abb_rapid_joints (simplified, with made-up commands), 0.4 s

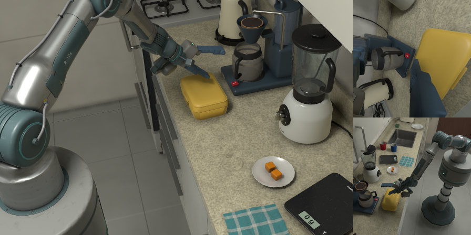R joints -24 62 81 -85 32 33, 773 183 131, 64 -30 -71, -64 30 -71, 90. Torso joints 386. Camera -130 -819 1074, 46 61 -65, 76 -64 -7
MoveAbsJ [-23.7,62.2,81.0,-85.0,32.1,32.9], v10, fine, tool0;
g_MoveTo 90.0;
Set_torso [385.7];

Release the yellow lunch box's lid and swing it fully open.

MoveAbsJ [-23.8,63.0,80.9,-85.9,32.1,34.1], v10, fine, tool0;
